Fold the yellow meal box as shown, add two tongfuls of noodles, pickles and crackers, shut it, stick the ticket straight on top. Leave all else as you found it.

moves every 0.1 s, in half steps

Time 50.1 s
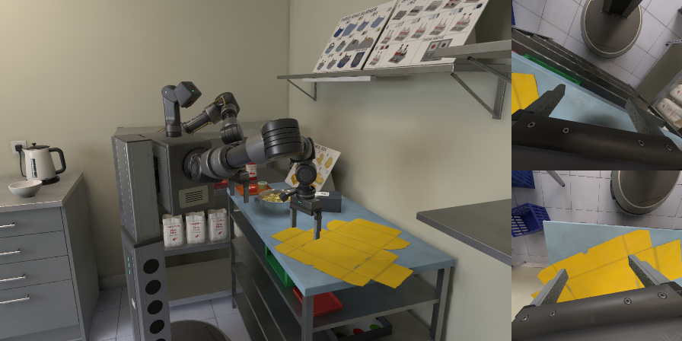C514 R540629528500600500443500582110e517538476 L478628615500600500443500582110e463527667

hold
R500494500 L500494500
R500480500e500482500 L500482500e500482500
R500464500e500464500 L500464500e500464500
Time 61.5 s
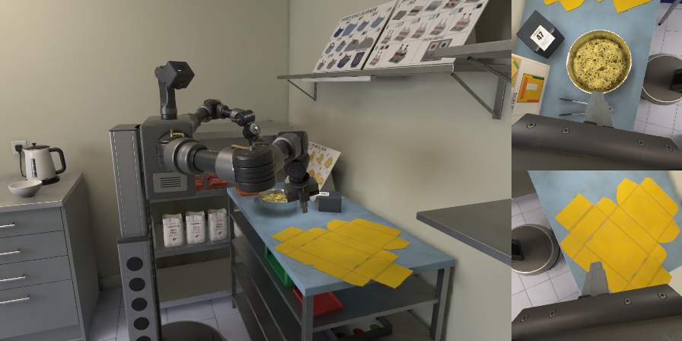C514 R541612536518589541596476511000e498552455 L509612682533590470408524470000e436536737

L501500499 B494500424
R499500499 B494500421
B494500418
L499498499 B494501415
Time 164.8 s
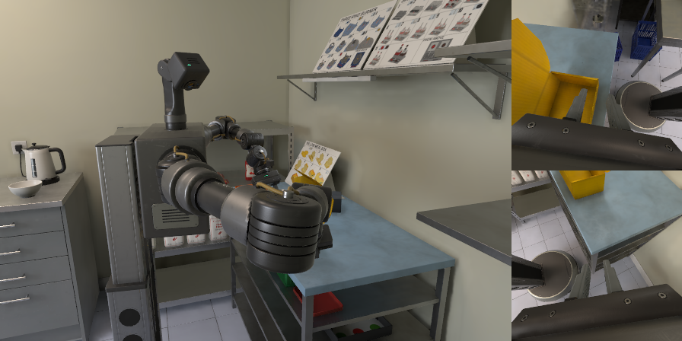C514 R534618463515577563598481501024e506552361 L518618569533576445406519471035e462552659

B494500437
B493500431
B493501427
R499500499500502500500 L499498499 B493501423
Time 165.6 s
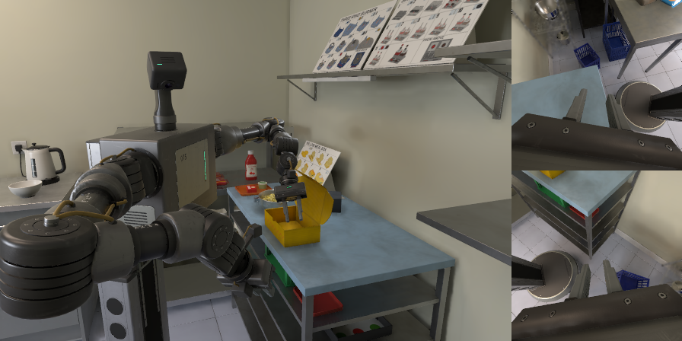C514 R501618421540577550589481458024e432552341 L531618524506576436403519513035e520552629

B491501414
B492501414
B492501414
B492501416
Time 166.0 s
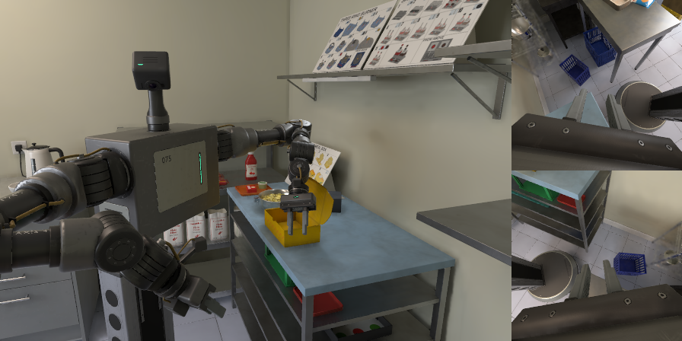C514 R474618405552576538575481437024e388552345 L530618497490576436409519537035e545552601

B492501419
B492501421
B492501424
B493501430
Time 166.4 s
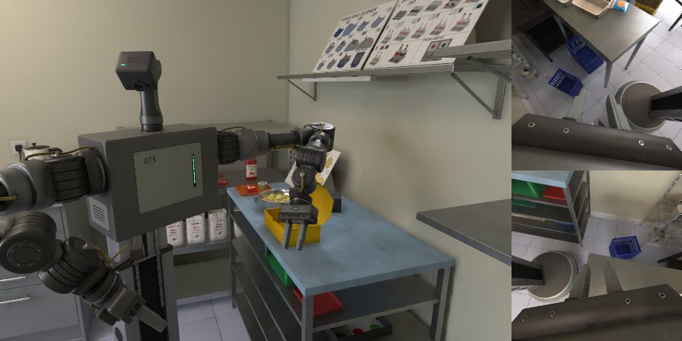C514 R450618397559576527561481423024e349552358 L524618476477576440419519555035e562552571

B494501435
B494501439
R503500500 L501500501 B495501445
B495501451
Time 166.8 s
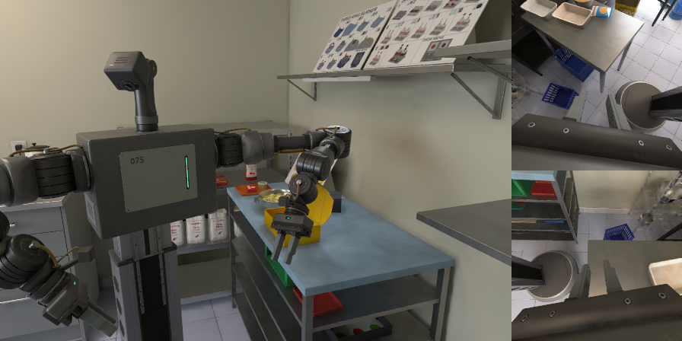C514 R425618394563576514543481412024e321552374 L513618456465576446432519571035e569552545

B496501459
L501500501 B496500464
B498500472
R503500500500498500500 L501500501 B498500480
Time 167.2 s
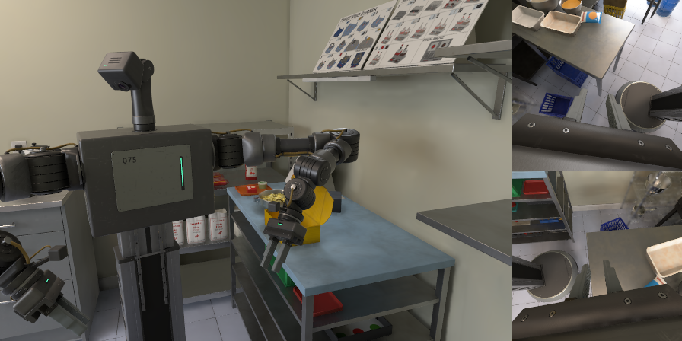C514 R413618394564576508534481408024e307552386 L507618448460576450439519577035e571552530

B499500488
L501500501 B499500495
B493500499
B481500501
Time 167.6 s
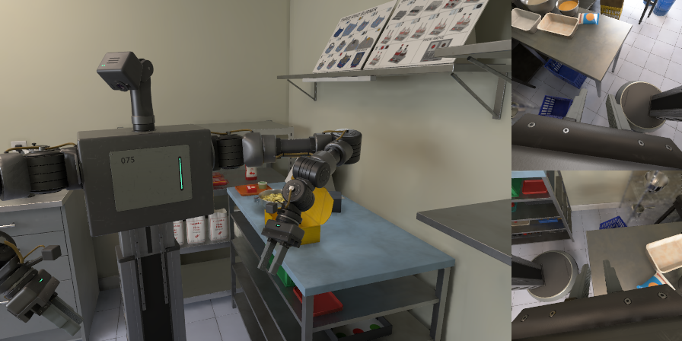C514 R410618395564576507532481407024e304552389 L505618445458576451442519579035e571552528

B468500502
B457500504
B447500504
B440500504
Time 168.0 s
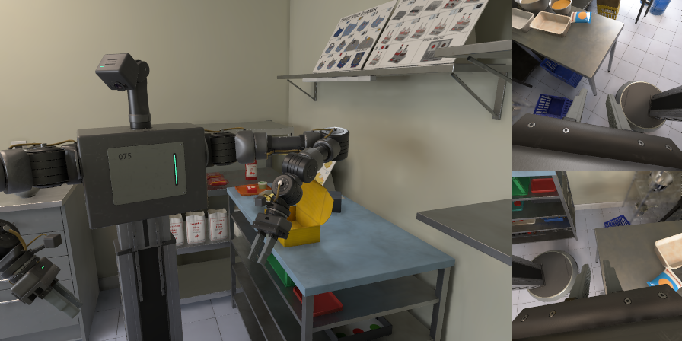C514 R402618410564576507533481407024e296552404 L496618461458576451442519579035e563552543

B435500504
B435500503
B435500503
B439500503
